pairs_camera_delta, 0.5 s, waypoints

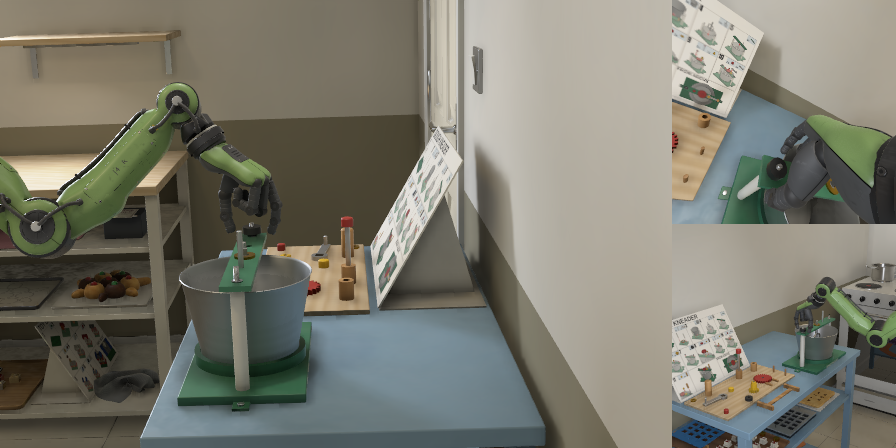R -138 3 1592, 3 97 24, 95 4 -32, 36, tips 17 12 124, 20 82 125, 6 44 64, -10 41 57. Base. Camera 571, -3 -97 -24

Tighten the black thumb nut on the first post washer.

position x=+2 y=-1 z=+6 rotation rx=+0.0 ry=-1.0 rz=-0.2 grip=-11 thumb thumb_x=-2 thumb_y=+7 thumb_z=+0 index index_x=-5 index_y=-8 index_z=+0 middle middle_x=+0 middle_y=-1 middle_z=+11 ring ring_x=+0 ring_y=-1 ring_z=+9 | base forward=+0 left=+0 turn_left=+0.0
